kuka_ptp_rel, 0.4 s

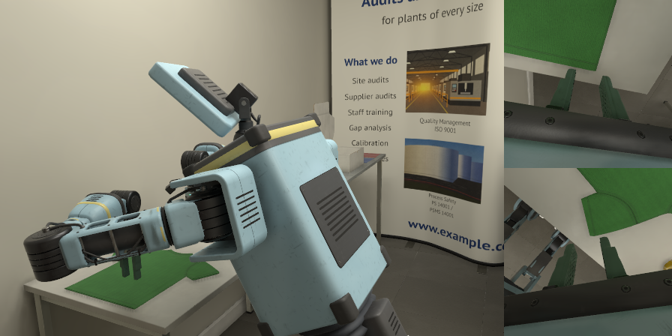R joints 116 30 -81 127 94 -97 40, 357 -85 173, 0 0 -100, 85 -52 0, 34. L joints 105 40 -82 118 81 -95 -13, 432 149 97, 0 0 -100, -100 0 0, 34. Torso joints 392. Base. Camera -468 976 616, 50 -85 -19, -87 -50 -4

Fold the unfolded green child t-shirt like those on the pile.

R: PTP_REL {A1 -3.74, A2 2.72, A3 -3.78, A4 1.59, A5 -5.86, A6 2.67, A7 -16.47}
L: PTP_REL {A1 -1.56, A2 -0.02, A3 -0.92, A4 -0.34, A5 -1.99, A6 1.21, A7 -0.29}
